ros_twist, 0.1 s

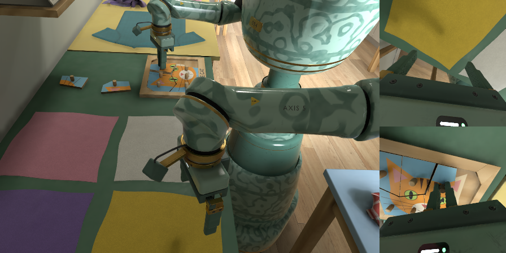R 321 -289 794, 0 -1 -100, 10 -100 1, 12. L 438 351 864, -1 0 -100, 0 -100 0, 110. Base. Camera 581 631 1307, -30 -70 -65, -94 35 5

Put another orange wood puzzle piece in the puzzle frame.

right_twist: {linear: {x: -0.001, y: -0.003, z: -0.012}, angular: {x: 0.00, y: 0.00, z: 0.00}}
right_gripper: {position: 0.007}
left_twist: {linear: {x: 0.000, y: 0.000, z: 0.000}, angular: {x: 0.00, y: 0.00, z: 0.00}}
left_gripper: {position: 0.110}
cmd_vel: {linear: {x: 0.000, y: 0.000}, angular: {z: 0.00}}
